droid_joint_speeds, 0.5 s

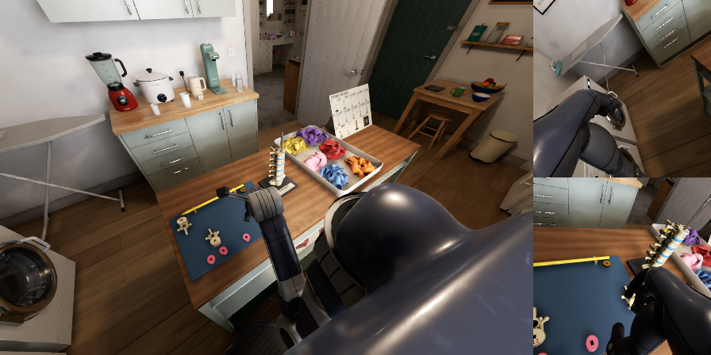R joints -73 12 77 131 -23 -93 35, 412 -237 1023, 22 20 -96, 68 -73 0, 24, tips 16 20 106, 17 74 107, 6 44 74, -10 40 66, -21 39 60. L joints 66 91 -49 92 77 -97 21, 494 348 1274, 0 0 -100, -100 0 0, 96, tips 15 12 123, 21 -106 124, 4 -106 125, -13 -107 122, -28 -104 102. Torso joints 671. Base. Head -40 45. Camera 93 -52 1537, 54 -46 -70, -64 -76 0

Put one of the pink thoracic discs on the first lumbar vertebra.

[-0.21, -1.05, -0.53, 0.10, 0.50, 0.01, 1.02, 0.75, 0.000, 0.000, 0.000, 0.000, 0.000, 0.000, 0.000, 0.000, 0.000, 0.000, 0.000, 0.000, 0.000, 0.000, 0.000, 0.00, 0.00, 0.00, 0.00, 0.00, 0.00, 0.00, 0.00, 0.000, 0.000, 0.000, 0.000, 0.000, 0.000, 0.000, 0.000, 0.000, 0.000, 0.000, 0.000, 0.000, 0.000, 0.000, 0.000, 0.000, 0.000, 0.000, 0.00, 0.00]
